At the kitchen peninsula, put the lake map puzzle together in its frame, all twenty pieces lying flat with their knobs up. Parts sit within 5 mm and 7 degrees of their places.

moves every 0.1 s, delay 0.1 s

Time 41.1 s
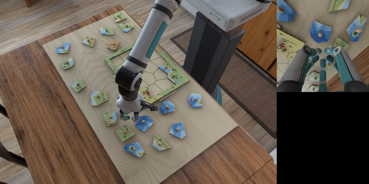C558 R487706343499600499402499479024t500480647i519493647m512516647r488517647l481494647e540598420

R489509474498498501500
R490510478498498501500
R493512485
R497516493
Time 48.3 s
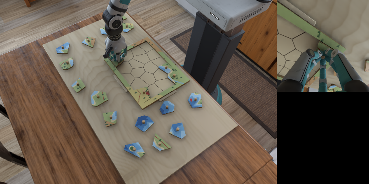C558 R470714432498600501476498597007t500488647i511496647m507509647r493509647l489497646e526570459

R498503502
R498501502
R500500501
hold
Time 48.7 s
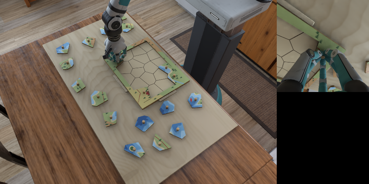C558 R469715432498600501476498597007t500488647i511496647m507509647r493509647l489497647e525571458

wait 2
R500500501t500503498i496501497m497496497r503496497l505501497
Rt500499500i499500500m500499500r500499500l501500500
R501500501i501500500m500501500r500501500l499500500
Rm501501500r500501500
Rt500499500i501500500r500501500l499500500
Ri501500500m501501500r499501500
Rt500495500i505498500m503504500r497504500l495498500
Rt500492499i506498499m504506499r495507499l492497499
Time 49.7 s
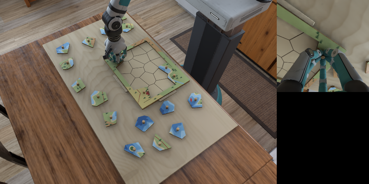C558 R469716432498600501476498597012t500486647i513496647m508511647r492511647l487496647e525571458

Rt500492499
Ri503499500m502503500r498503500l497499500
R500498501t500500501
R500495501t500502501
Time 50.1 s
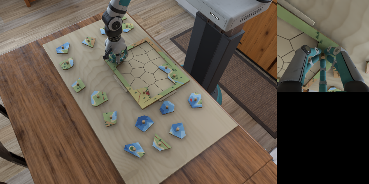C558 R469716432498600501476498597026t500478646i519494646m512516646r488517646l480494646e525571458

R500491502r500499500
R501486504
R500482513500499500500
R500483528500497500500
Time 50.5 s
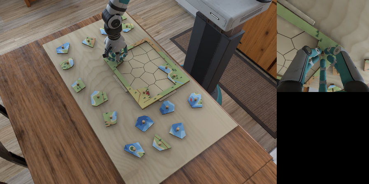C558 R469711433498600501476498597024t500480647i519494646m512517647r488516647l481494646e527567461

R500487543500495500500
R499490554499494499500
R498492560499493499500
R498494563500493500500
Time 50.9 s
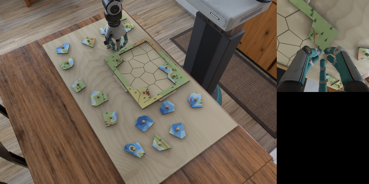C558 R469706450499600500470499595024t500480647i519494646m512517647r488516647l481494646e528563469

R499496562501493500500
R500499562501493499500
R499500562500493499500
R500501562500493500500
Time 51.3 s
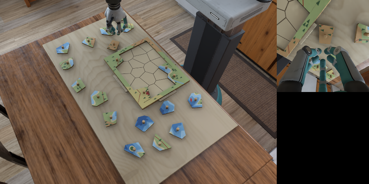C558 R468705477499600500460500591024t500480647i519494646m512517647r488516647l481494646e528560483

R500503562501493500500
R499506561501493500500
R499508557501493500500
R500511549501494500500
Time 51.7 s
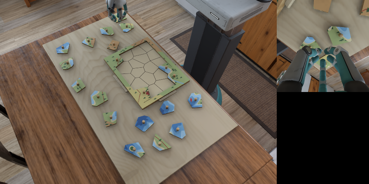C558 R467707504499600499450500587024t500480647i519494646m512517647r488516647l481494646e527561497

R500513536501496500500
R500516519
R501515507
R501510502
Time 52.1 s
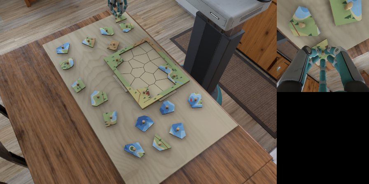C558 R467714521500600500445500583024t500480647i519494646m512517647r488516647l481494646e523568506

R501505500500500500500
R501502499
hold
hold
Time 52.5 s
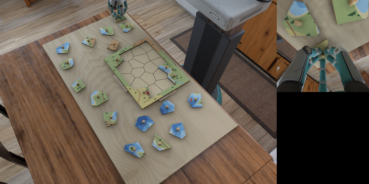C558 R467716521500600500445500583024t500480647i519494646m512517647r488516647l481494646e522569507

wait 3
R502499500
hold
R502499499
hold
R501499500
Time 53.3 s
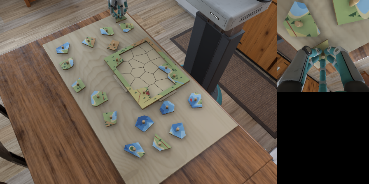C558 R467716520500600500445500583024t500480647i519494646m512517647r488516647l481494646e522569506

Rt500502500i499500500m499499500r501499500l501500500
Rt500505500i496501500m497496500r503496500l504501500
R501500500t500505500
Rt500506500i495502500m497496500r503496500l505502500
Rt500506500i495502500m497496500r503496500l505502500
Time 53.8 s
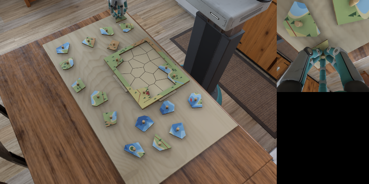C558 R467717521500600500445500583017t500484647i516494647m510514647r490513647l483494647e521569506

Rt500506500i495502500m497496500r503496500l505502500
Rt500506500i495502500m497495500r504495500l505502500
Rt500500499i494502499m499499499r501499499l506502499
Ri496501499l502500499
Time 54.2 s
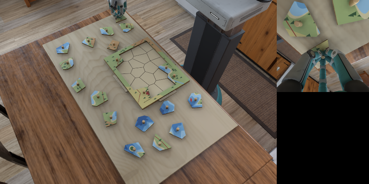C558 R467716520500600500445500583009t500489648i512496648m508511648r492511648l488496648e522569506

Rt500507496i494502496m496494496r505493495l506501496
Rt500511496i490503494m493490494r508489494l510503494
R501497501t500510496i490503494m493490494r508489494l511503494
R501493500i490503494m493490494l510503494
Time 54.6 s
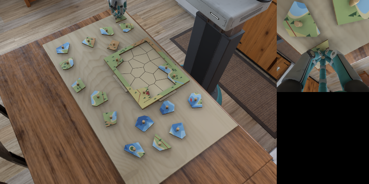C558 R467717520500600500445500583008t500490648i511497647m507510647r493511648l489497647e522569506

R502488498t500509495m493491494
R504483494
R508482482
R512483468500499500500
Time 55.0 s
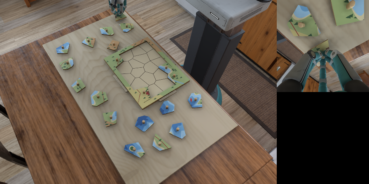C558 R468711519500600500445500583008t500490648i510497647m507510647r493510648l489497647e525564504

R517486455
R520488448
R521490444500499500500
R521492444
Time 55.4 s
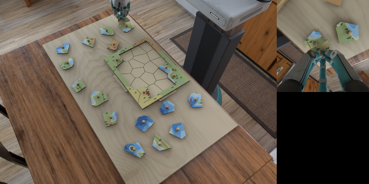C558 R475706498500600500444500583008t500490648i510497647m507510647r493510648l489497647e531557492

R522494444
R522494444
R521495444499499500500
R521496444t500510495i491504495
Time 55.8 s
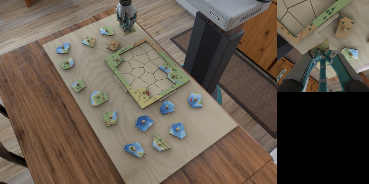C558 R484703473500600501443499582008t500490648i510497647m507510647r493510648l489497647e537553480

R521497444
R521498444499499499500
R521499444
R521500444499499500500
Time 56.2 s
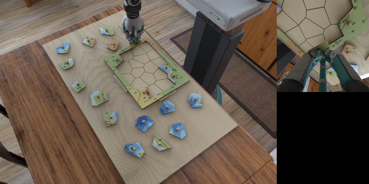C558 R493702448500600501442499581008t500490648i511497647m507510647r493511648l489497647e542553468

R521500444
R520500444
R520502444499499499500
R520503445
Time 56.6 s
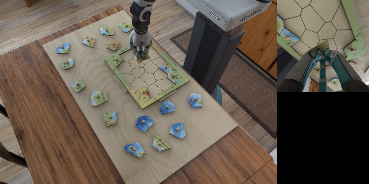C558 R502702423499600501441499581008t500490648i511497647m507510647r493511648l489497647e546555455

R520504445499499500500t500510494i491504494m493492495l509503495
R520506445
R517508451
R514510460
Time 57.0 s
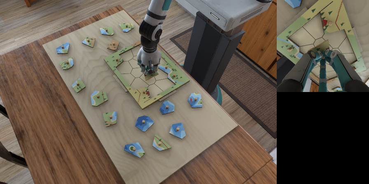C558 R510705401499600501440499580008t500491647i510498647m507511648r492511648l489498647e549559445

R510511473
R506512484499499500500
R503510494
R501507499
